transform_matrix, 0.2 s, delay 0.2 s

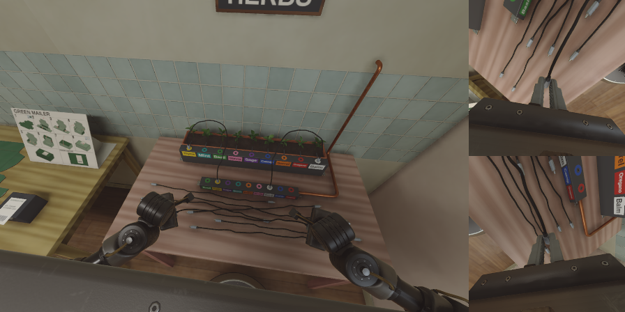R 368 -231 146, 38 -9 -92, 90 -18 39, 11. L 358 270 132, 30 13 -94, -87 -38 -33, 11. Base. Camera 125 9 803, 62 8 -78, 12 -99 0
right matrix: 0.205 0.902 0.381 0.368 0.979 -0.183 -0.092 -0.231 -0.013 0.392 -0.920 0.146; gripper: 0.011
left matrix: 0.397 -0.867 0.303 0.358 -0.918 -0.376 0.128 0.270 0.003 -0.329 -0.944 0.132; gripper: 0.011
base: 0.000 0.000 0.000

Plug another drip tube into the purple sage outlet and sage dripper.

right matrix: 0.354 0.743 0.568 0.421 0.893 -0.450 0.031 -0.191 0.279 0.496 -0.823 0.212; gripper: 0.000
left matrix: 0.596 -0.646 0.476 0.392 -0.731 -0.682 -0.012 0.230 0.333 -0.341 -0.879 0.189; gripper: 0.000
